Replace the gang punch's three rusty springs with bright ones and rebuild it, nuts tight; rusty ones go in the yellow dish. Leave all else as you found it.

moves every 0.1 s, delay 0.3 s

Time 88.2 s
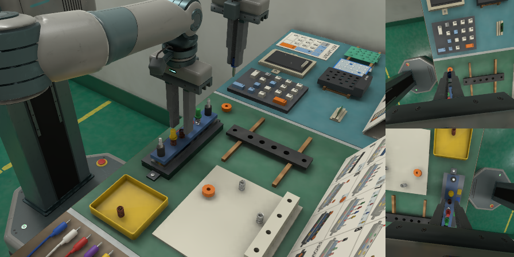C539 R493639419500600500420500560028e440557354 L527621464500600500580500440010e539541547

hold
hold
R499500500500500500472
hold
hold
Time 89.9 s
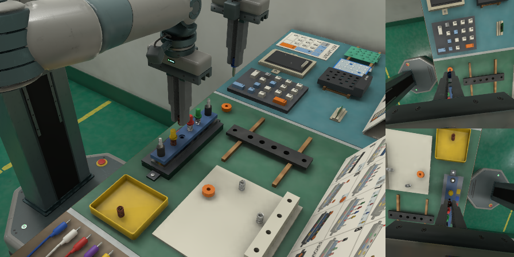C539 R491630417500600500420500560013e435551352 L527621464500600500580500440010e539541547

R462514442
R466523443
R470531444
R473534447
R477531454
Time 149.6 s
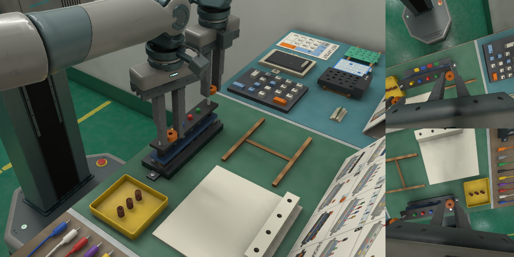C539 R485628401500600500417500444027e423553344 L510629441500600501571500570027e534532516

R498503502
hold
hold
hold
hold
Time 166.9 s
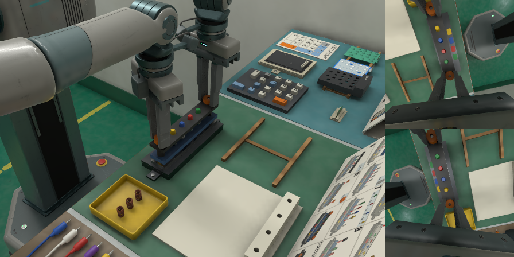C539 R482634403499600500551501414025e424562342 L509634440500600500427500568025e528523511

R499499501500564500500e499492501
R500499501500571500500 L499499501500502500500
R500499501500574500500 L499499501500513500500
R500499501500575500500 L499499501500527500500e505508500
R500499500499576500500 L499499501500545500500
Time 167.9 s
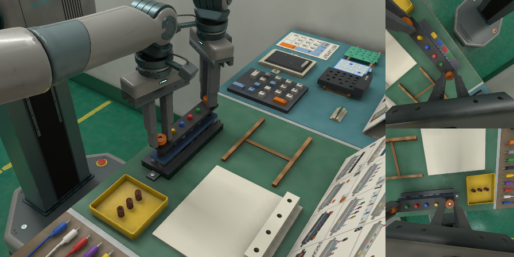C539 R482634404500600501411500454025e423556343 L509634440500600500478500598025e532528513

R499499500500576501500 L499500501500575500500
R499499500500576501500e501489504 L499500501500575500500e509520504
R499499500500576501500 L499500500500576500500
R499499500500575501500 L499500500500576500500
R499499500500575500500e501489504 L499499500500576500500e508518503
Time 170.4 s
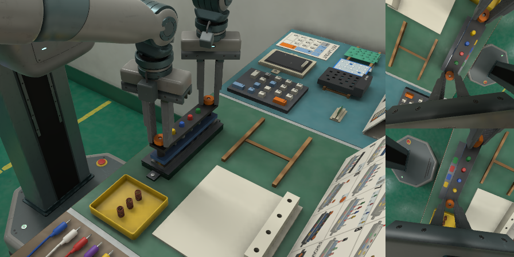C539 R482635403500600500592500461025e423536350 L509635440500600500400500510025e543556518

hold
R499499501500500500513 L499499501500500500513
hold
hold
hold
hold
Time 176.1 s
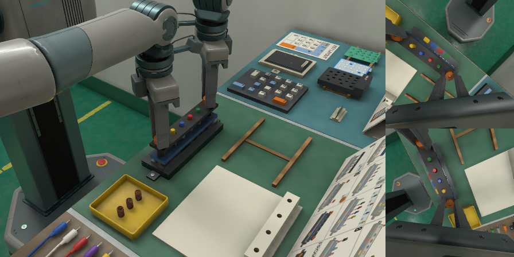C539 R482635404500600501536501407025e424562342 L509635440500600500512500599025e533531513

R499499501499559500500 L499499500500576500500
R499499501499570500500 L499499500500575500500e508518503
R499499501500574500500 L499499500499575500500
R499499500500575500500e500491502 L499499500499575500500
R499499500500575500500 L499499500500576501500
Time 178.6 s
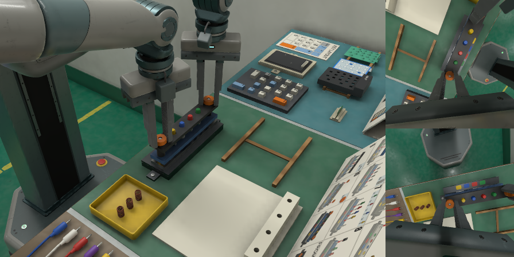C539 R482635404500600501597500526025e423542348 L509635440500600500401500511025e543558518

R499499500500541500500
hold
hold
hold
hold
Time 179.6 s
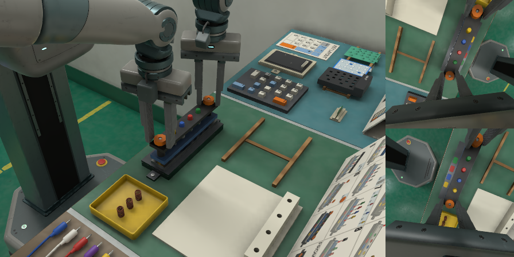C539 R482635403500600501592500460038e423537350 L509635441500600500401500511038e543558518

L499499500500477500500e499495499
L499499501500454500500
L499499501500437500500
L499499501500429500500e498491499
R499499501500496500500 L499499500500426500500
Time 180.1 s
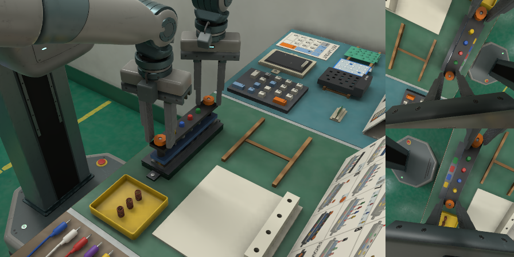C539 R482635404500600501592500461038e423537350 L509635441500600500401500483038e543556518

R499499500500489500500 L499499500500425500500
R499500500500470500500 L499499500500424500500e497490497
R499500500500450500500 L499499500500424500500
R499500501500435500500e502514495 L500499501500424500500e497487499
R499499501500428500500 L499499501500425500500
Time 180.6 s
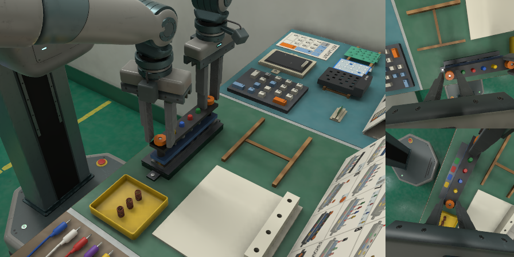C539 R482635403500600501597500478038e423538349 L509635440500600500463500407038e542553517

R499499501500425499500 L499499501500425500500
R499499501500424499500 L499499501500425500500e496489497
R499499500500424499500 L499499500500425500500
R500499500500425500500e501515495 L500499500500425500500
R499499500500425500500 L499499500500424500500
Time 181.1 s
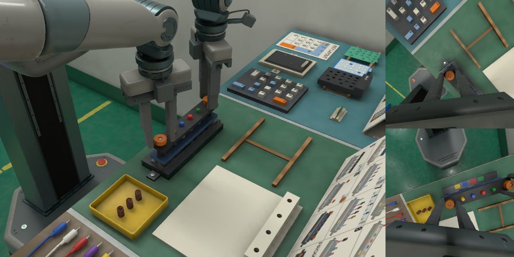C539 R482635404500600501579500562038e423544347 L509635441500600501553501415038e541548517

R500500501500425500500e502512497 L499499501500424499500e495486497
R499500501500425500500 L499499501500424499500
R499499501500425499500 L499499501500425499500e493483496
R499499501500425499500 L499499501500425500500
R499499501500424500500e501512497 L499499500500425500500
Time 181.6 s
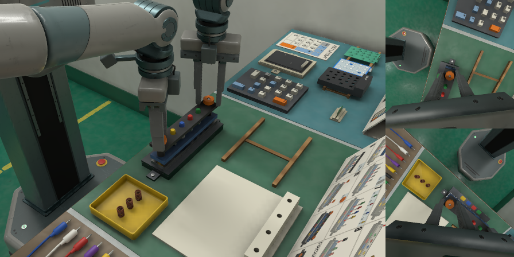C539 R482635404499600500476500597038e423549345 L509635441500600501599500514038e539542516

R500499500500424500500 L499499500500425500500
R500499500500424500500 L500499501500425499500e491482494
R499500500500425500500 L499499501500425499500
R499499501500425500500e501509498 L499499501500425499500
R499499501500425500500 L499499500500424500500
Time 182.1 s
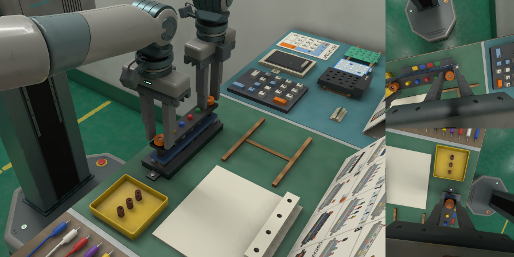C539 R482635404500600500407500538038e423554344 L509635440499600500547500588038e536535515

R499499501500425500500 L499499500500427500500e489481492
R500499501500425500500 L500498500500443500500
R499499500500425500500 L500499501500463500500
R499500500500424500500e501511498 L500499501500481500500
R499500501500424500500
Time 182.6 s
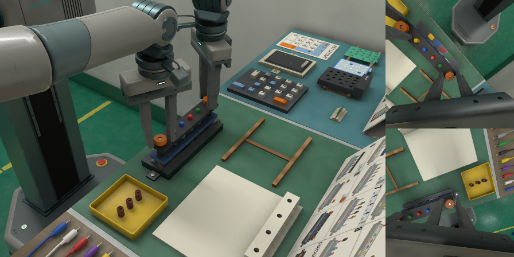C539 R482635404500600500427500432038e423557343 L509635440500600500447500585038e531527512

R500499501500424500500e501506499 L499499501
R499499501500429500500
R500499501500448499500
hold
R499499500500488500500
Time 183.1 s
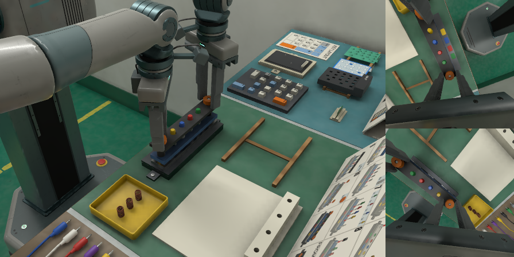C539 R482635404499600501520501402038e424561342 L509635441500600500438500578038e530526512

R499499500500496500462 L499499501500500500462
hold
L499499501
hold
L499499501500504500500
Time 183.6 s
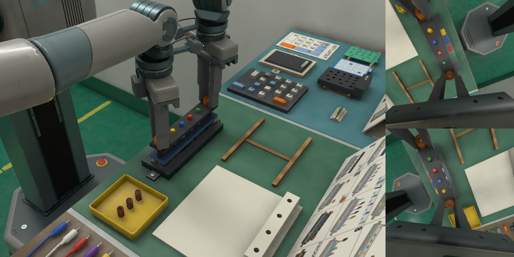C539 R482635403500600501537501407025e424562342 L509635440500600500438500578025e530526512

L499499501500523500500
L499499501500546500500
L499500501500563500500e512520505
L499500501500571500500
R499499501500501500500 L499499501500574500500
R499499501500505500500 L499499501500575500500e511521505
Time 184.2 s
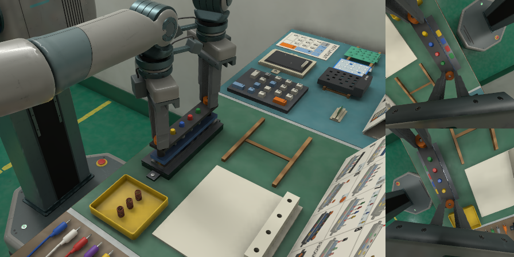C539 R482635403500600501537501407025e424562342 L509635440500600500472500596025e532529513

R499499501500524500500 L499499501500576500500
R499499501500546500500 L499499500500576500500
R499499501500564500500e501493502 L499499500500575500500e508519503
R499499501500572500500 L499499500500575500500
R499499501500574500500 L499499500500575500500e506516502
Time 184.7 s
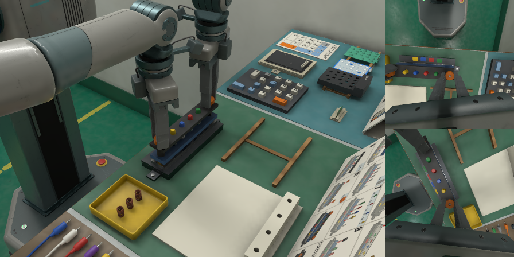C539 R482635404500600501517501402025e423561342 L509635441500600500568500574025e537537515

R499499501500575500500 L499500500500576500500
R499499500500575500500e501491503 L499500500500576500500
R499499500500575500500 L499500500500576500500
R499499500500575501500 L499500500500575501500e505515501
R499499500500576501500 L499500500500575501500
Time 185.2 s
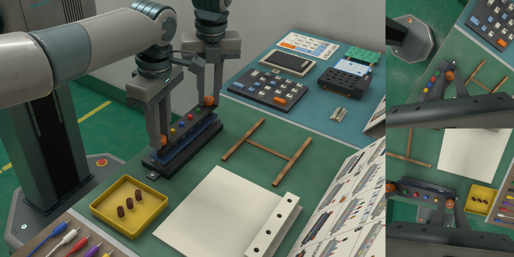C539 R482635404500600500426500433025e423558343 L509635441500600500598500479025e539543516

R499499500500576501500e501490503 L499499500500575501500
R499499500500576501500 L499499500500575500500
R499499500500575501500 L498499500500575500500e504513500
R499499500500575500500 L498499501500576500500
R499499500500575500500 L498499501500576500500
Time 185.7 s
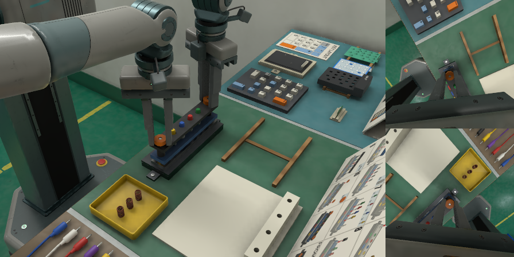C539 R482635404500600500405500530025e423554344 L510635441500600500531500405025e541549517

R499499500500576500500e501490504 L498499501500576500500e503512499
R499499500500576500500 L498499501501576500500
R499499500500576500500e501487505 L498500501501573500500
R499499500500575500500 L499499501501558500500
R499499500500575500500 L499499501500540500500
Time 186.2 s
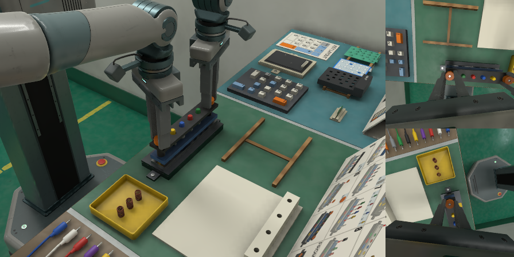C539 R482635404500600500478500598025e423550345 L509635440500600500434500425025e542554518

R499499501500575500500e501488505 L499499501500523500500
R499499501500576500500
R499499501500576500500
R499499501500572500500e501487506
R499499501500553500500
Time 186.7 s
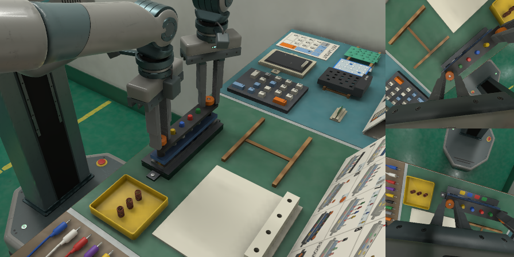C539 R482635403500600500573500569025e423544347 L509635440500600500405500469025e543556518

R499499501500531500500
hold
hold
R499499500500504500500
hold
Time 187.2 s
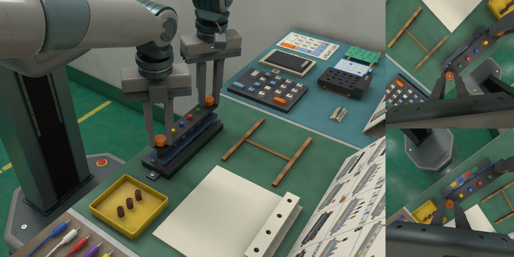C539 R482635404500600500599500511025e423541348 L509635440500600500405500470025e543556518

hold
L499500501500516500500e500500499
L499500501500528500500
L499500501500529500500
hold
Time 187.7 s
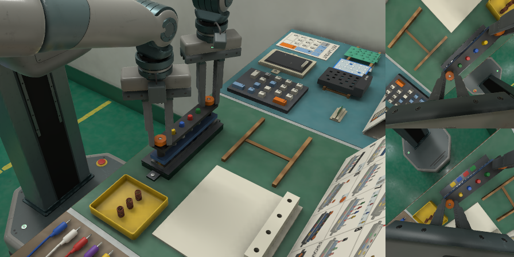C539 R482635404500600500600500510025e423541348 L509635440500600500404500472025e543556518

hold
hold
hold
hold
R499499501500502500519 L499499500500502500518
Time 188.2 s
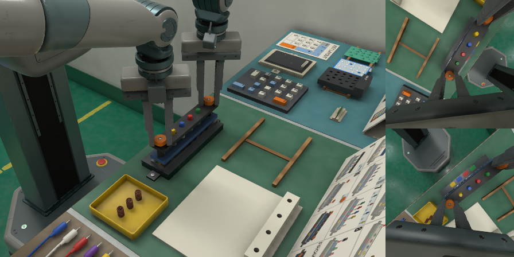C539 R482635404500600500600500509025e423541348 L509635441500600500400500496026e543557518

hold
R499499501500501500500
hold
R499497501 L499497501
R499492500 L499492501
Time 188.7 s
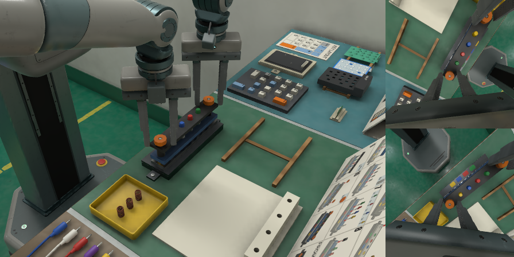C539 R482635404500600500600500508044e423540348 L509635440500600500400500497044e543557518

R499481500 L500482501
R498469499 L500469502
R494459493500500500536 L505459508500500499536
R487454483 L511454518
R481455475 L517455526e497479532
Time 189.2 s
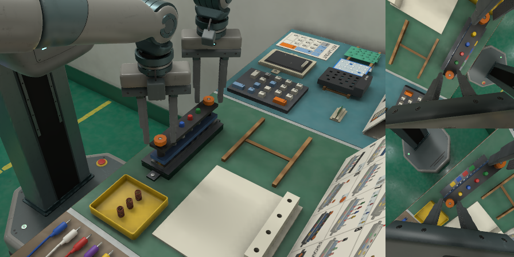C539 R482629403500600500600500508044e422538348 L510629441500600500400500498044e543554518

R478459472 L520459530e497482537
R479467474 L518466527
R484475480 L514475521
R490484487 L509484514
hold
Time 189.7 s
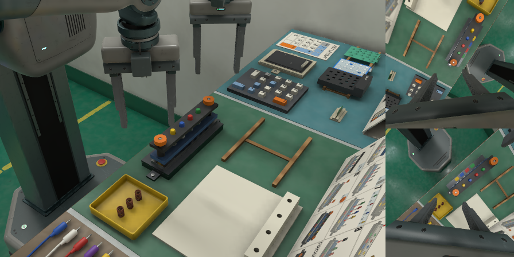C539 R475613394500600501600500508080e408532345 L516613450500600500400500498080e542546530

hold
hold
hold
hold
hold
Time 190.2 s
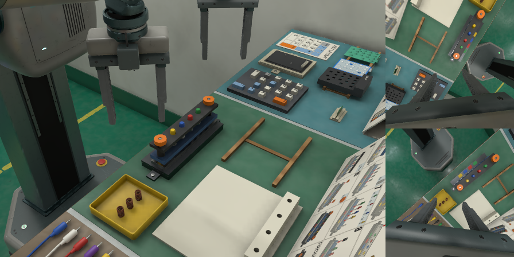C539 R473610391500600501600500508080e404531343 L518610452500600500400500498080e541545534

hold
hold
hold
hold
hold
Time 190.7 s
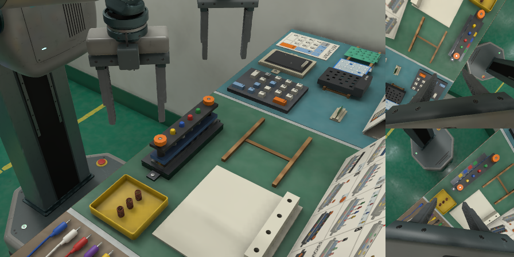C539 R473610391499600500600500508080e404531344 L518610452500600500400500498080e541545534

hold
hold
hold
hold
hold
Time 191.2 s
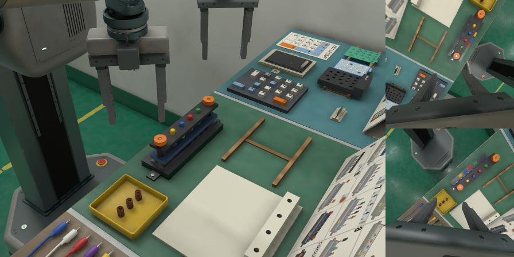C539 R473610391499600500600500508080e404531344 L518610452500600500400500498080e541545534

done
